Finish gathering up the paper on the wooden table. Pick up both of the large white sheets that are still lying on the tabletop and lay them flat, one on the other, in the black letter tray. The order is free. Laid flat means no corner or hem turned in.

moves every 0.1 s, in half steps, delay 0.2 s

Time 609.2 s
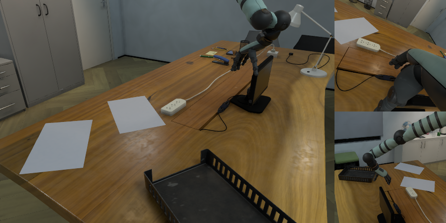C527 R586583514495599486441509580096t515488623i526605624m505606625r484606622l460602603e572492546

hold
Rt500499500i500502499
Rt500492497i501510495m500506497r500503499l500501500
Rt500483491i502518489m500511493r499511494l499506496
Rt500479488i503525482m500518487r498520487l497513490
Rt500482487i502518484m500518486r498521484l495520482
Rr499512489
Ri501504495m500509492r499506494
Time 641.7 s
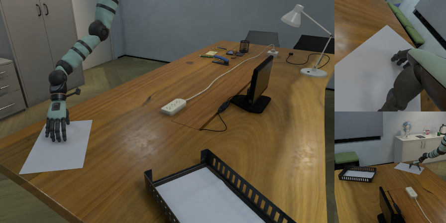C527 R388643489500600499516499401096t516477617i527616618m505618618r483617615l459609598e418551573

Rt499519506i499491504m500493502
Rt500519506i500492503l500502499
Rt500517505i500494503m500496502r500499501
R504508504t501515504i500494502l500501499
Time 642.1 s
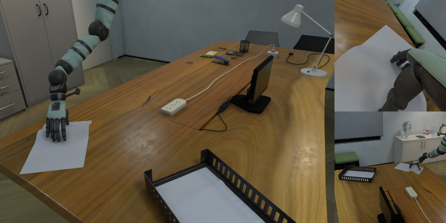C527 R388643488499600499516499401096t515482619i526610620m505614620r483611619l460604602e418551572

Rt501515503i500494502m500497501r500498501l500499500
Rt501515503i500494502m500496501r500497502l500498501
R506508506i500495502
R506508506i500495502m500498502l500499501
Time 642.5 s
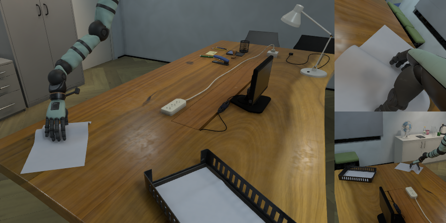C527 R388643488499600500516500401096t514489622i526606622m505611621r484609620l460604602e418551573

R504506506t501513503i500494503m500496503r500498500l500498501
R504506504t502516504i499491504m500494503r500495500l501496502
R504506504l501496502
Rt501514503i500492502m500494502r500497500
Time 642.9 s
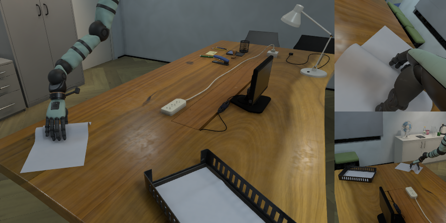C527 R388642489499600500516500401096t514494623i526603624m505607623r484607622l460603603e418552573

R504508506t501513502m500497501r500497500l500498501
R504508506t501517502i499490501m500493501r500495500l501497502
R504508506m500494500r501493500l501495503
R506506504498500502500i500493500
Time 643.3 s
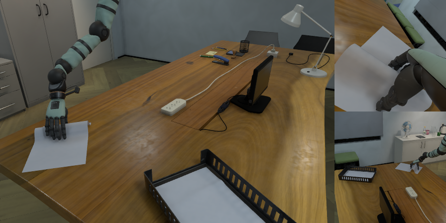C527 R388641488499600499516499401082t514501626i525596627m505601626r484602621l461599605e419552573

R506506504496500506500t502512500i500496500m500497500r500496500l501496502
R506506504496500506500i500497500r500497500
R506504504497500508500t502510499i500498500m500498500l500498501
R506502502497500508500i500497499m500498499r500498500l500498501
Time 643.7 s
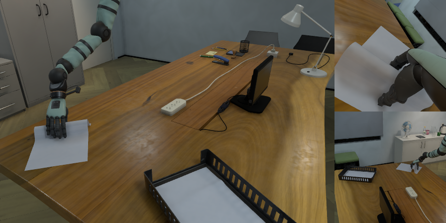C527 R388641489497600499515500401067t514509627i524588627m505595626r485595621l462594607e421553575

R506500502497500508500t501507498i500497499m500497499r500497500l501498501
R502498500497500508500t501507498i500495499m500495499r500495500l501496501
R502496502497500508500t501514496i499487498m500486499r501493500l501493501
R500492500497502510500t501513496i499487498m500487499r501491500l502491501
